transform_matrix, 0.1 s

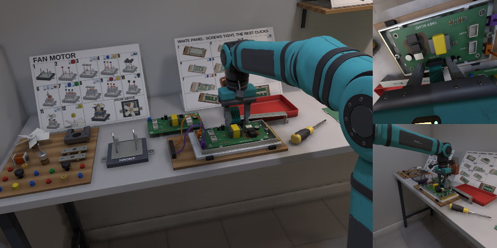R 662 186 68, 0 0 -100, -23 97 0, 54. Camera -210 266 566, 86 9 -50, 5 -100 -8
matrix: -0.974 -0.226 0.002 0.662 -0.226 0.974 0.003 0.186 -0.002 0.002 -1.000 0.068; gripper: 0.054

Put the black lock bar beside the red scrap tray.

matrix: -0.974 -0.224 0.003 0.661 -0.224 0.974 0.004 0.185 -0.004 0.003 -1.000 0.065
